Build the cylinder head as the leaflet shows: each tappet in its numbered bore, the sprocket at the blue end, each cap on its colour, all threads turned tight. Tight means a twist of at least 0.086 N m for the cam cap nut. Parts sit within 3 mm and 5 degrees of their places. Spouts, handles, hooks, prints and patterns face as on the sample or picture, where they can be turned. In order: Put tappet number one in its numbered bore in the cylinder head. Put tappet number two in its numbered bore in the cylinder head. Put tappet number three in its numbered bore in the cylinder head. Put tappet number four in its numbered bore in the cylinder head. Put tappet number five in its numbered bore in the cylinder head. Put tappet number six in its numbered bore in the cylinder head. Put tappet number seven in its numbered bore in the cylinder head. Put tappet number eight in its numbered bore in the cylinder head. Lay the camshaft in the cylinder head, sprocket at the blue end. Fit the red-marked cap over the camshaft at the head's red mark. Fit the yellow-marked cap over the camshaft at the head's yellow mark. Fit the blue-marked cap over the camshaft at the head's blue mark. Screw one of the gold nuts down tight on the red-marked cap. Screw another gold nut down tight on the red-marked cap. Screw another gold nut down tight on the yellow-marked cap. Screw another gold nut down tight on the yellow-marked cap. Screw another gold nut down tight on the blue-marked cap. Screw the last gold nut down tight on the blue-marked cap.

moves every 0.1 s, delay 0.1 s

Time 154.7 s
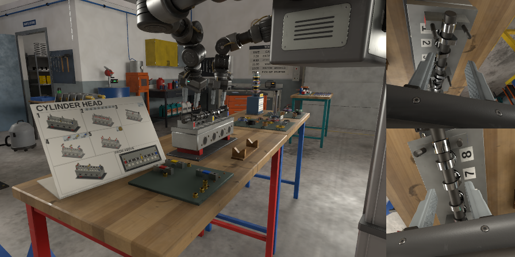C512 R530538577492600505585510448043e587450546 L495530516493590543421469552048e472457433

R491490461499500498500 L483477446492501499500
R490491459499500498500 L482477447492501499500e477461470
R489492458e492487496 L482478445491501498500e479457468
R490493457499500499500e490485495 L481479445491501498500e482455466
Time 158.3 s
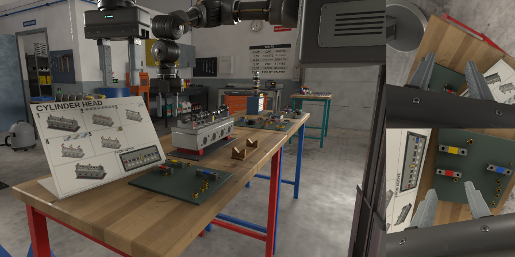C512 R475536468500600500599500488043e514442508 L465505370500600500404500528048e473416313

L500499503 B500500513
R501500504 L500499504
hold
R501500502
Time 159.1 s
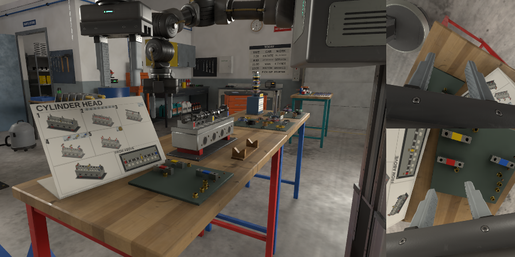C512 R472537463500600500600500492043e508442504 L467505364500600500403500523048e477416308

hold
R501497501500501500540
R501495501500502500540
R500495500500501500540
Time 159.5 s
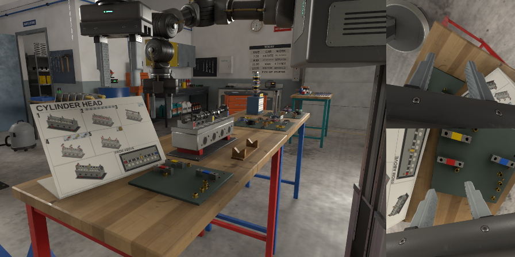C512 R472536463500600500600500491043e508442504 L467505364500600500403500523048e477416308

R500497500500501500540
R500499500500500500527
R501500501
R501501501500500500500
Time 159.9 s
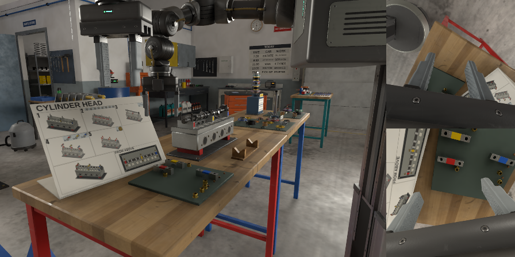C512 R472535463500600500599500490096e509441505 L467505364500600500403500523048e477416308

R501502501500501500500
R501507501500503500500
R500516501500505500500
R500532501500510500500
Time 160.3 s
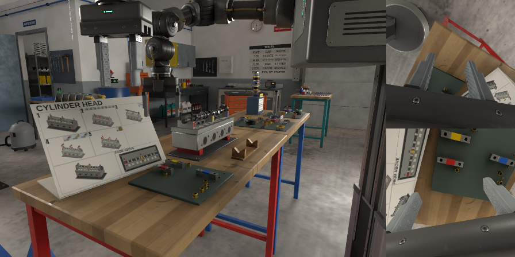C512 R473536463500600500599500489096e509442505 L467505364500600500403500523048e477416308

R500546500500514500500
R500555500500517500500
R500557500500518500500
R500556500500517501500e500541490
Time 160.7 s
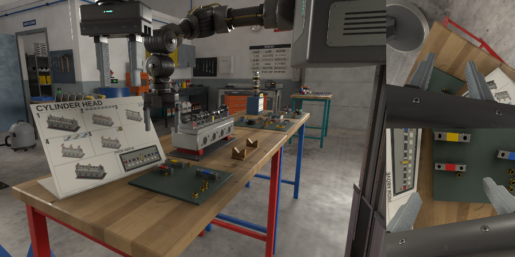C512 R472551463501600500596499472096e508454504 L467505364500600500403500523048e477416308

R501553500500516501500e501538489
R500543500500513501500
R501532500500510500500
R500518500500506500500
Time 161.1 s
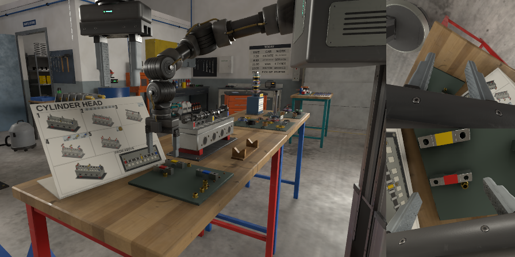C512 R473571463500600500588500453096e508469500 L467505364500600500403500523048e477416308

hold
hold
hold
hold
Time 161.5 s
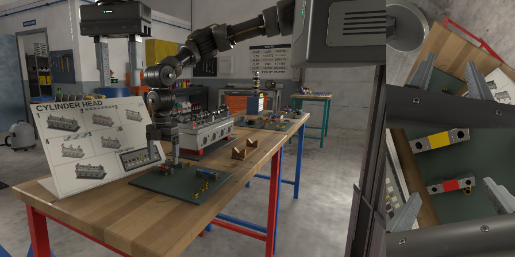C512 R472576463500600500586500448096e509472498 L467505364500600500403500523048e477416308

R500506500
R500512500
R501516499
R500513499
R500510500
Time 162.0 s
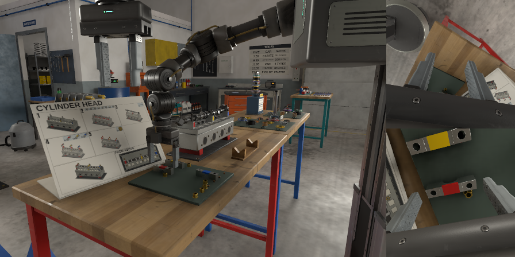C512 R473580463501600500586500448096e509475497 L467505364500600500403500523048e477416308

R500507500
R501504500
hold
hold
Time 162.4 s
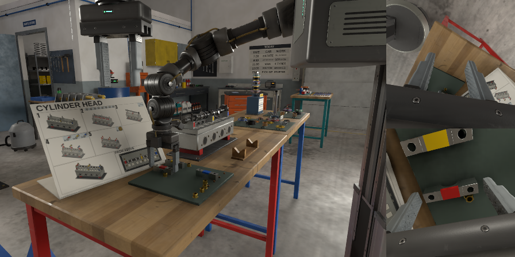C512 R473583463500600500586500448096e509477496 L467505364500600500403500523048e477416308

R500500501500500501460
R500500501500500501460
R500500500500500500460
R500500499500500500460
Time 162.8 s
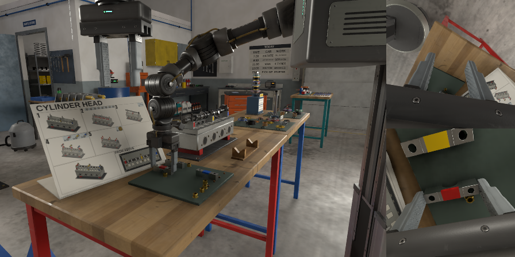C512 R473583463500600500586500448079e509477497 L467505364500600500403500523048e477416308

R500498500500500500490
R501489501500500500490
R501477504500500500490
R504464512
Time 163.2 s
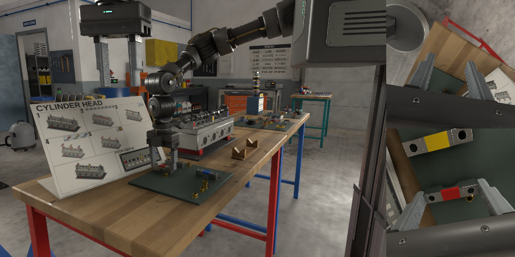C512 R473581463500600500586500448079e509477497 L467505364500600500403500523048e477416308

R508457522e504467531
R512454531e509463538
R513455536
R514457539
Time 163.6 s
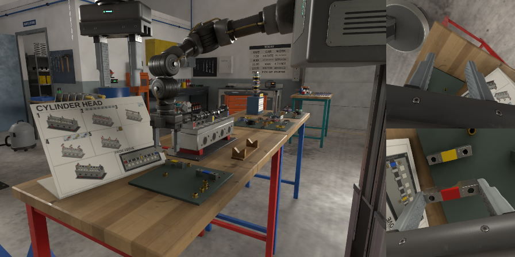C512 R476565472499600500586501448079e511465508 L467505364500600500403500523048e477416308

R514460540
R515461541
R515461542
R515463542
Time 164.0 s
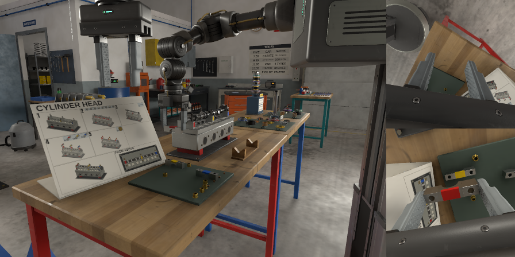C512 R481549487499600500586501448079e519454523 L467505364500600500403500523048e477416308

R516464543e529471531
R516466544
R516469545500501499500
R514477539
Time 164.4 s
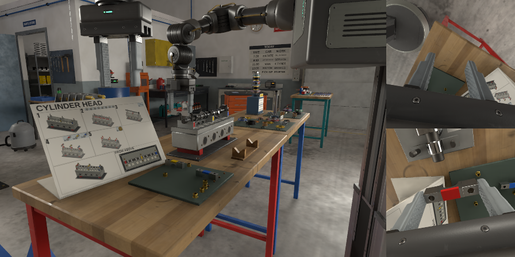C512 R487535504499600500586501448079e530443536 L467505364500600500403500523048e477416308

R511487531
R507497521
R504503513
R502508506
